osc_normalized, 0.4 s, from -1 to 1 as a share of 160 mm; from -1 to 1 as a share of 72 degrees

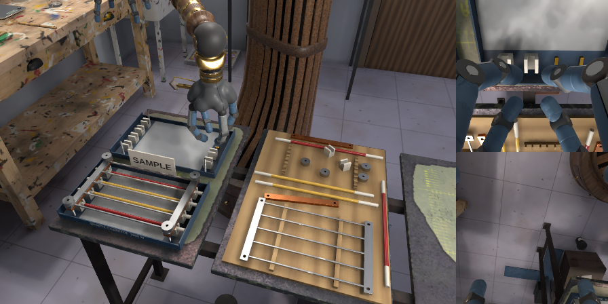R 462 -354 236, 0 0 -100, 0 100 0, 195, tips 0 -110 179, 109 0 179, 0 109 179, -109 0 179. L 567 366 99, 0 0 -100, -20 -98 0, 38, tips 0 29 178, 29 0 178, 1 -29 178, -29 0 179. Camera 1049 1027 730, -48 -59 -65, -77 63 -1

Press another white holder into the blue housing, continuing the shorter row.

[0.000, 0.000, 0.000, 0.000, 0.000, 0.000, -1.00, 0.000, 0.000, 0.000, 0.000, 0.000, 0.000, 0.000, 0.000, 0.000, 0.000, 0.000, 0.000, -0.296, 0.234, 0.017, -0.002, 0.002, -0.080, 0.58, 0.000, 0.000, 0.000, 0.006, 0.000, 0.003, -0.006, -0.005, 0.003, -0.007, 0.001, 0.001]
